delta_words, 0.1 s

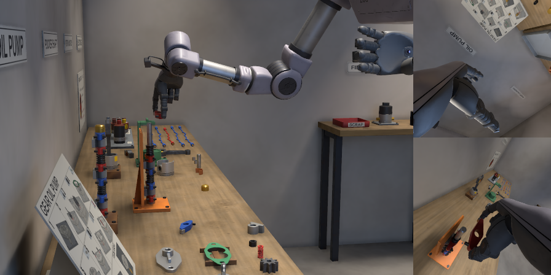R -137 212 1772, -8 100 -2, -25 0 97, 51, tips 15 2 125, 24 90 126, 5 45 63, -12 43 55, -28 40 51. L 317 31 997, -19 -12 -97, 98 -6 -18, 96, tips 15 12 123, 26 -105 124, 5 -106 125, -16 -106 122, -40 -102 103. Base. Camera 504, 0 16 99, 100 0 0

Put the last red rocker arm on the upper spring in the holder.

R left 3 up 2 away 3 cw 2 close 15t503518500i499483500m500500500r500500500l500500500 L right 0 B500500500
